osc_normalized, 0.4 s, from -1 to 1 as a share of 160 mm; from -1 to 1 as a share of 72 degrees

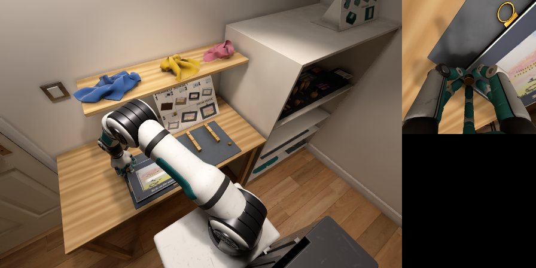R 618 242 47, 0 0 -100, -98 21 0, 30, tips 0 -24 146, 22 -8 146, 14 18 147, -13 19 147, -22 -7 147. Base. Head -32 50. Camera 9 148 910, 54 -34 -77, -53 -85 0

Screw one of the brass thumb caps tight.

[0.003, 0.000, 0.005, 0.004, -0.002, 0.265, 0.61, 0.000, 0.000, 0.000, 0.000, 0.000, 0.000, 0.000, 0.000, 0.000, 0.000, 0.000, 0.000, 0.000, 0.000, 0.000, 0.000, 0.000, 0.000, 0.000, 0.000]
